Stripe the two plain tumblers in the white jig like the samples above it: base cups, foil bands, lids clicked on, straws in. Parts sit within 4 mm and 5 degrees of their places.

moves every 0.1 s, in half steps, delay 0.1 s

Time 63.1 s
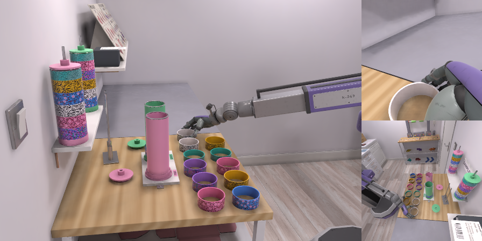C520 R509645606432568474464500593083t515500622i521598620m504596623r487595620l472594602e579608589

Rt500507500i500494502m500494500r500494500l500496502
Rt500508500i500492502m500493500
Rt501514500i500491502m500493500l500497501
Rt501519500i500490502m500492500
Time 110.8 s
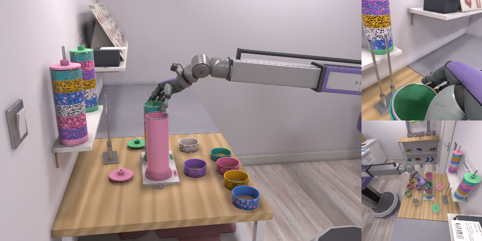C520 R478594551451583474449497586088t515497622i521600620m504599624r487596620l471596601e544557544

Rt500498500r500505500
Rm500502499
Rr500502500l500502499
hold
hold
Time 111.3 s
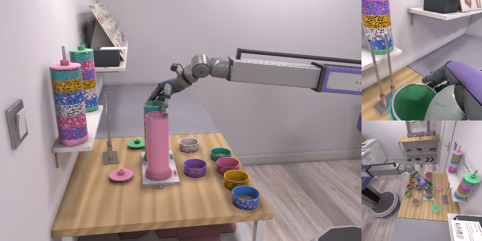C520 R478594551451583474449497586093t514493622i521601620m504602623r487602620l472599600e544557544

R516488510
R532480517
R557492520
R573516517
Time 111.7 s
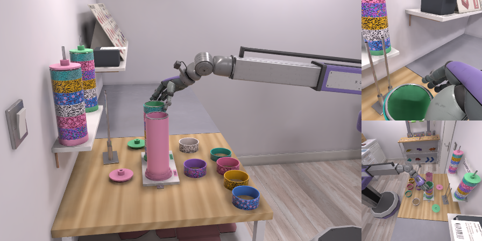C520 R482592553451583474449497586093t514493622i521601620m504602623r487603620l472600599e547556546

R580544509499502502500
R579564498
R577574486497502503500
R575574479497504503500
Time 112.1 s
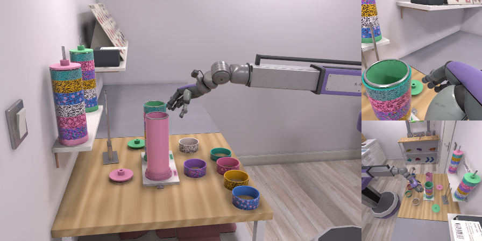C520 R497602554450583474449497586093t514493622i521601620m504602623r487603620l472600599e562563547

R574574469495506507500
R573570462495508509500
R571568453492510512500
R567564447489512513500
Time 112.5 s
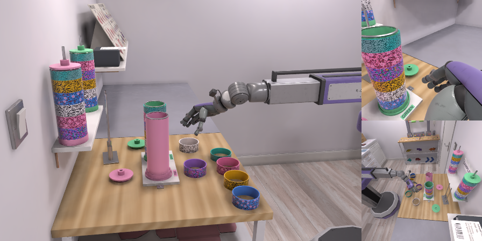C520 R512617547444579474454497589093t514493622i521601620m504602623r487603620l472600599e578578541

R561562439489512513500
R554554441491512514500
R543542449492510512500
R530528462492508510500
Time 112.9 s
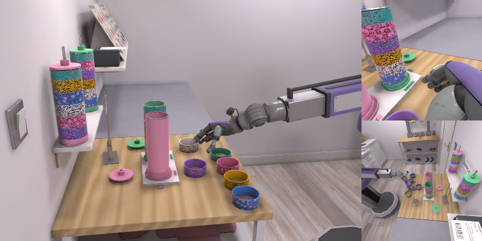C520 R522628536435572474461498592093t514493622i521601620m504602623r487603620l472600599e592591531

R515512480
R506504494
hold
hold
hold
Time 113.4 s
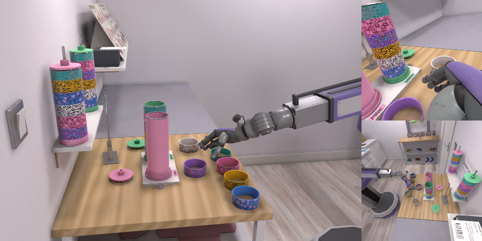C520 R526632531431568474464500593093t514493622i521601620m504602623r487603620l472600599e597596526

R486500497
R474504491
R460514486500502500500
R458526486
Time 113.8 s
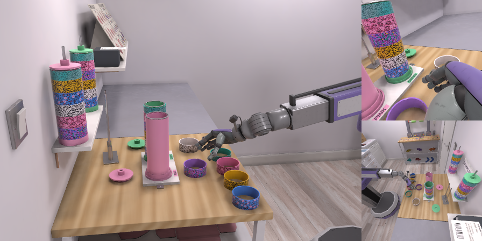C520 R523632530431568474464500593093t514493622i521601620m504602623r487603620l472600599e594596525

R467540491
R484550497
R496548499
R500534500
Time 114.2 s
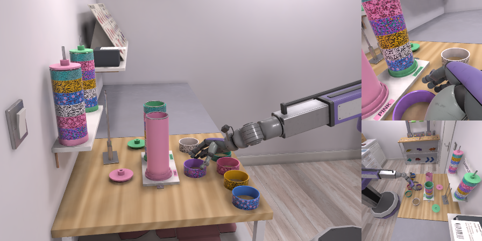C520 R517641527431568474465500594093t514493622i521601620m504602623r487603620l472600599e587603522

R501518503
hold
hold
Rt501501500i500498501m500497501r500499500l500501500
Rt501504500i500496501m500494500r500496500l500499501
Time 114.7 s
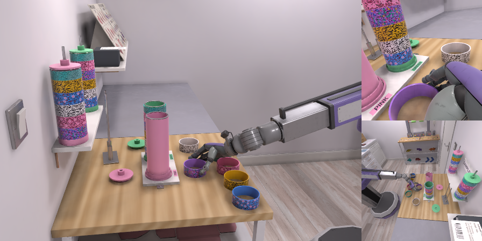C520 R517645527431568474465500594093t514493622i521601620m504602623r487603620l472600599e587608522

Ri500496501l500496502
Rt500504500i500497501m500496500r500496500l500497502
Rt500504500i500499500m500497500r500496500l500497501
Rt499500500i500504499m500499500r500496500l500498501
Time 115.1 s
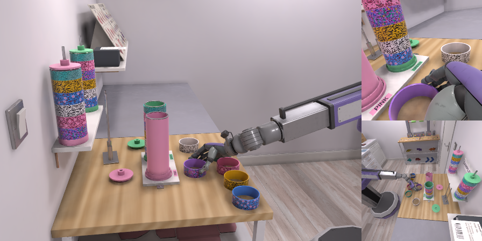C520 R517645527431568474465500594085t515497622i521598621m504596623r487598620l472597601e587608522

Rt500505501i500501500m500498500r500497500l500497501
Rt500511501i500497501m500496500
Rt501516501i500493502
Rm500494500
Rt501515500i500494501m500492500r500498500l500499501
hold
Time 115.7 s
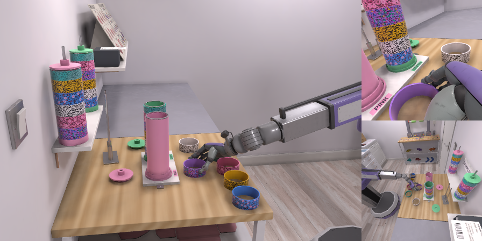C520 R517645527431568474465500594082t515500623i521598621m504596623r487594620l472593602e587608522

Rt500514500
Ri499493502
R502486501t500512500i499495501m501494500
R502466501t499508500i500497501m501496500
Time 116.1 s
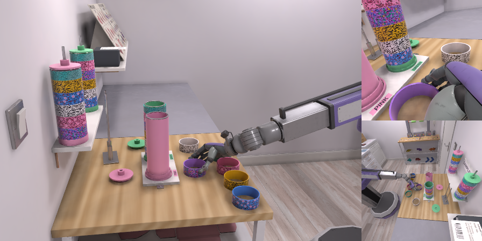C520 R517645527431568474465500594081t516500623i521598621m503596623r487593620l472593603e587608522

R502438501t500513500i500494501m501493500
R499414502t500514500
R499396504t500515500i499493502m500492500r500499500l501499500
R496386505
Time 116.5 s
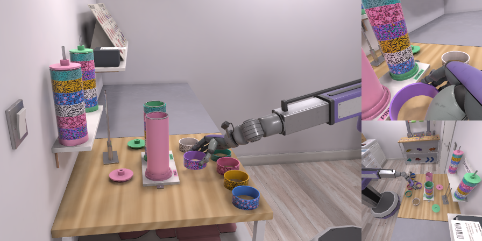C520 R516634527431568474465500594082t515500622i521598621m504596623r487593620l472593603e587598522

R496382505
R494378504
R492378504
R490380505
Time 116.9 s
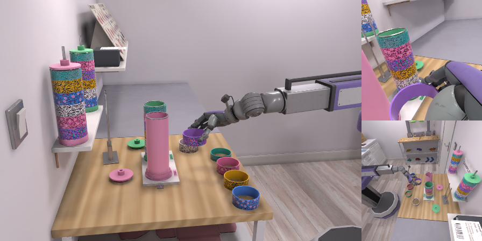C520 R515611528431568474465500594082t515500622i521598621m504595623r487592620l473591603e586578523

R480382502
R468386495
R446402485
R424426476
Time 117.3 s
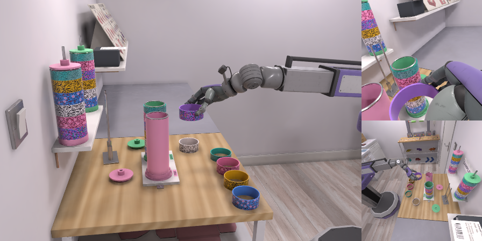C520 R511587528432568474465500594082t515500622i521598621m504595623r487592620l473591603e582558522

R406456467
R399486463501498503500
R410506467
R430516476
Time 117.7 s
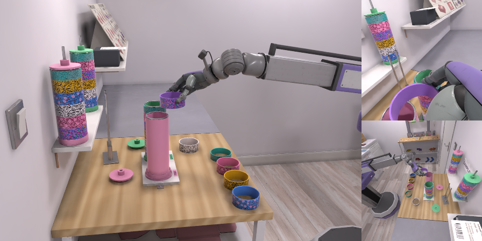C520 R493577521432568474465500594082t515500622i521598621m504595623r487592620l473591603e564549516

R458514486
R483506494
hold
hold
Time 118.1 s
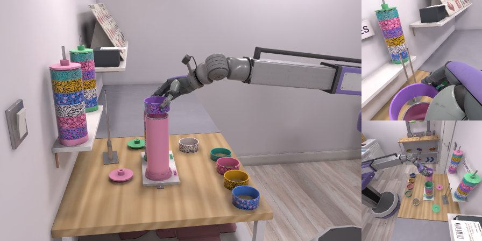C520 R483580517431568474464499593082t515500622i521598621m504595623r487592620l473591603e554552512

R502510505499500504500
R502522507498500506500
R502528507
R503530503
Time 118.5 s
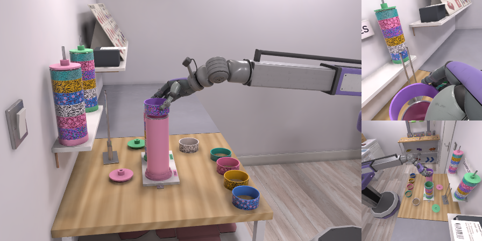C520 R483581517430567474464499593082t515500622i521598621m504595623r487592620l473591603e554555513

R504538501
R501550503
R501570503
R501588503
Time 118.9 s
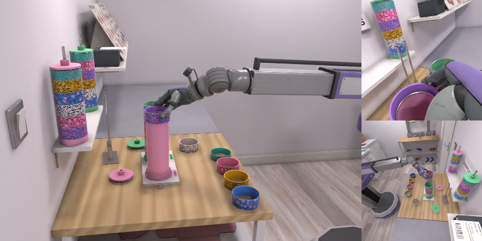C520 R483591518430566474464499593082t515500622i521598621m504595623r487592620l473591603e555562513

R501602503t501516500i500495501
R501604503
R501604503
R504602501
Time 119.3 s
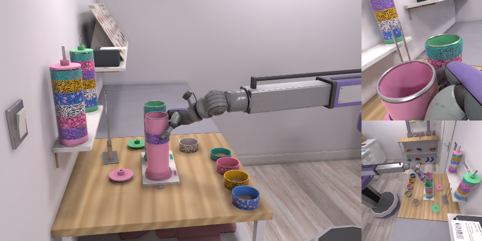C520 R483610518429566474464499593082t515500622i521598621m504595623r487592620l473591603e555580513

R502598501
R501586503
R501564503
R503546503t500512500i500496501m500495500
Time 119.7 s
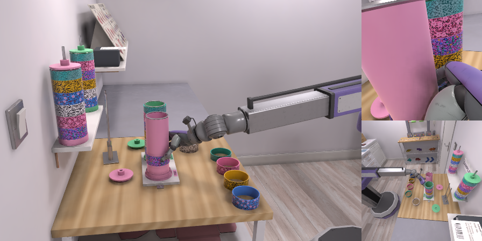C520 R483628518429566474464499593082t516500622i521598621m504595623r487592620l473591603e554597513

R502520501t500504500i500499500m500498500
Rt500499500i500501500m500501500
R501498503r500501500l500501500
Rt500499500i500501500m500501500r500502500
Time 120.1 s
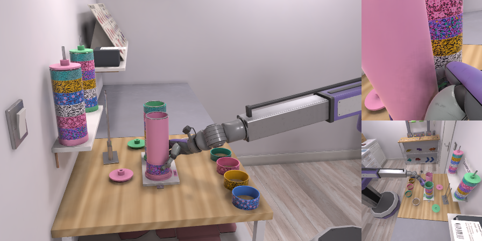C520 R483637518429566474464499593083t516499622i521599621m503596623r487592620l473591603e554603513

Rt500499500m500501500l500501499
Rt500497500i500503499m500503500r500504500l500503499
Rt500494500i500503499m500506500r500507500l500505498
Rr500508500l500505498
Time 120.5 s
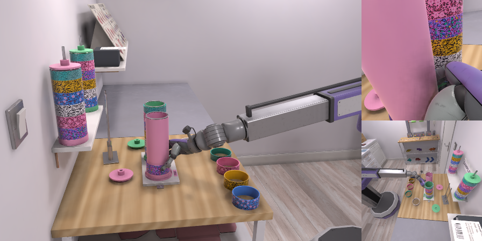C520 R483637518430566474464499593087t516497622i521600620m503597623r487594620l472593602e554603513

Rt499498500i500499500l500504498
Ri500499500
hold
hold
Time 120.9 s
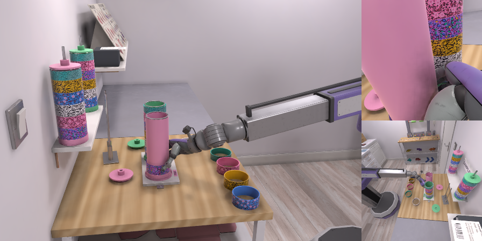C520 R483637518430566474464499593093t515492622i521601620m503602623r487602620l472598600e554602513

R523494508
R547492516l500501500
R577490522
R595492525
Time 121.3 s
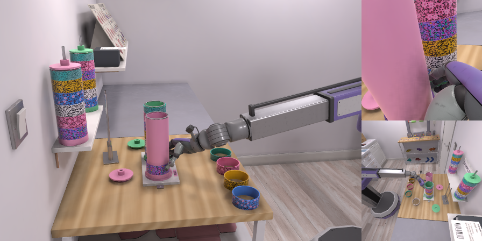C520 R487636519430566474464499593093t515493622i521601620m503602623r487602620l472599600e559602514

R609494523
R609498521
R592498515
R568498511
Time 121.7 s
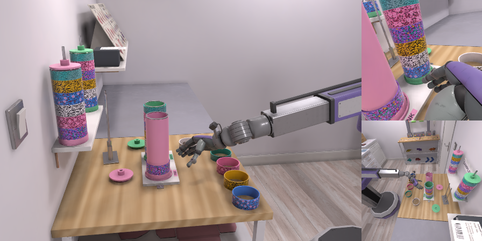C520 R507635524429566474464499593093t515493622i521601620m503602623r487602620l472599600e579601519

R536500506
hold
hold
hold
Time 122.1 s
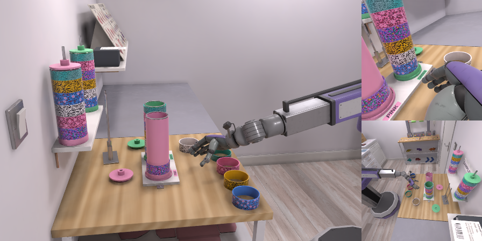C520 R517636525429566474464499593093t515493622i521601620m503602623r487602620l472600600e588601520

hold
B499495500
B498483500
B496470500
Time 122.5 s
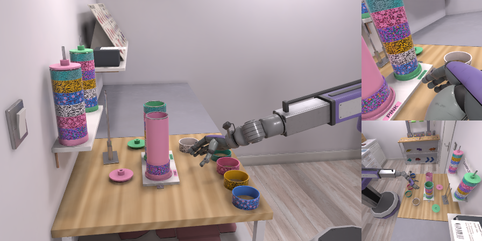C520 R516636525430566474464499593093t515493622i521601620m503602623r487602620l472600600e588601521

B495463500
B496469500
B498483500
hold
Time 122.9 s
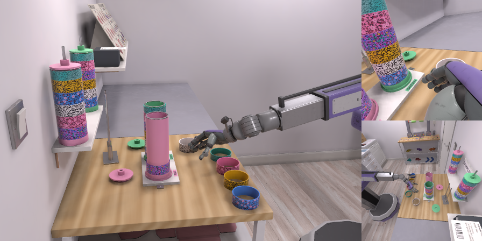C520 R516635539430566474464499593093t515493622i521601620m503602623r487602620l472600600e587601534

hold
hold
hold
R521496501
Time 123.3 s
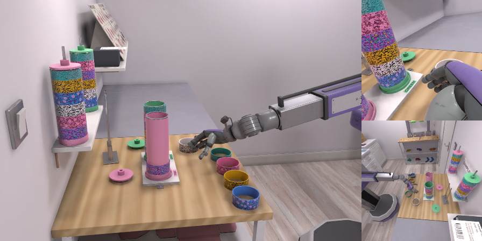C520 R516636539430566474464499593093t515493622i521601620m503602623r487602620l472600600e587601535

R543494498
R570490493
R590488491499500497500
R603488491
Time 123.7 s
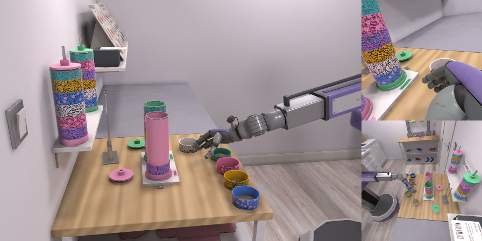C520 R522635539429566474464499593093t515493622i521601620m503602623r487602620l472600600e595600535

R607488491
R605488490501500498500
R601488490
R579490493
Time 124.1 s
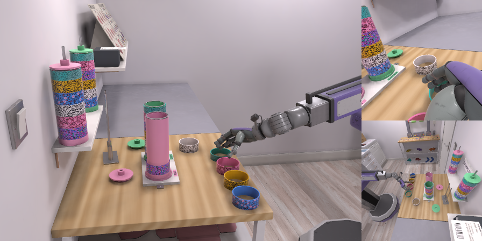C520 R545633537430567474464500593093t515493622i521601620m503602623r487602620l472600600e615597534

R559492495499500497500
R530496498
R511498499
hold
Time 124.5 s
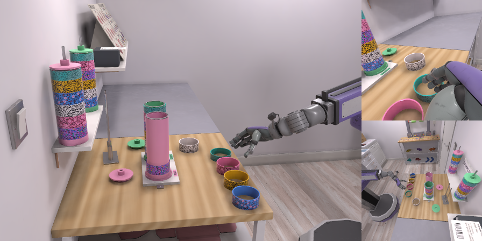C520 R557631535431567474465500594093t515493622i521601620m503602623r487602620l472600600e627595534

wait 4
R500498500
hold
hold
hold
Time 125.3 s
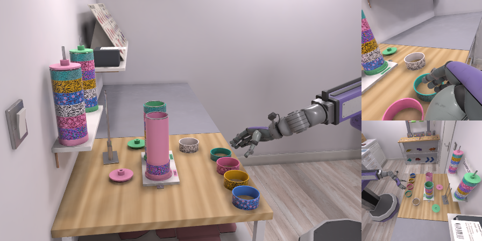C520 R557631535431568474464500593093t515493622i521601620m503602623r487602620l472600600e626595533

R489502496
R474508491501500498500
R460518486
R458528486
R470540488
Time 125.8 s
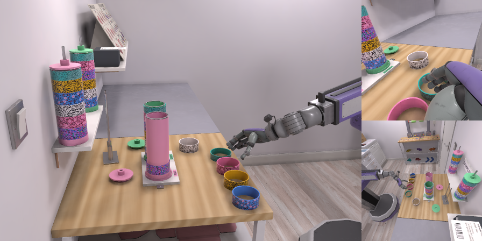C520 R553633533432568474465500593093t515493622i521601620m503602623r487602620l472600600e621596531

R485550495
R494546498
R499536502
R502518501
